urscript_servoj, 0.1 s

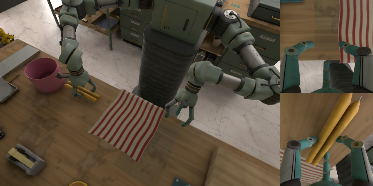R joints 92 40 -102 83 -116 96 12, 567 -267 946, 0 0 -100, -100 -2 0, 55, tips 0 -36 147, 30 18 147, -30 18 147. L joints 78 50 -85 133 -161 106 -12, 482 203 978, 50 -1 -87, 42 -87 25, 76, tips 0 46 146, 40 -23 146, -40 -23 147. Torso joints 401. Base. Camera 850 154 1619, -52 -21 -83, -47 88 7
servoj([1.6119, 0.6958, -1.7777, 1.4427, -2.0248, 1.6738, 0.2146]) # right
rq_move(156) # right
set_thumb([0.000, -0.036, 0.147]) # right
set_index([0.030, 0.018, 0.147]) # right
set_middle([-0.030, 0.018, 0.147]) # right
servoj([1.3695, 0.8730, -1.4769, 2.3218, -2.8156, 1.8532, -0.2101]) # left
rq_move(118) # left
set_thumb([0.000, 0.046, 0.146]) # left
set_index([0.040, -0.023, 0.146]) # left
set_middle([-0.040, -0.023, 0.147]) # left
set_torso([0.401])
set_base([0.000, 0.000, 0.0000])

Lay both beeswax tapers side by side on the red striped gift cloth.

servoj([1.6129, 0.6942, -1.7777, 1.4413, -2.0248, 1.6747, 0.2145]) # right
rq_move(186) # right
set_thumb([0.000, -0.019, 0.142]) # right
set_index([0.020, 0.007, 0.143]) # right
set_middle([-0.020, 0.007, 0.143]) # right
set_index([0.041, -0.023, 0.146]) # left
set_base([0.000, 0.000, -0.0002])
